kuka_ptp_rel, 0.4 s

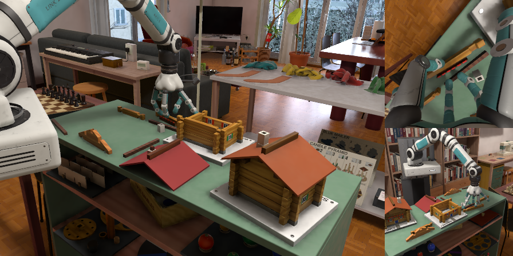R joints -30 53 75 0 52 -159, 619 331 46, 0 0 -100, -99 -17 0, 39, tips 0 -27 147, 112 -37 129, 17 22 146, -16 23 147, -112 -36 129. Torso joints 722. Base. Camera 87 -694 470, 49 78 -39, 85 -52 3

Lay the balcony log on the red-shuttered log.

PTP_REL {A1 0.08, A2 0.80, A3 -0.15, A4 0.00, A5 -0.64, A6 -0.08}
GRIP(39.1)
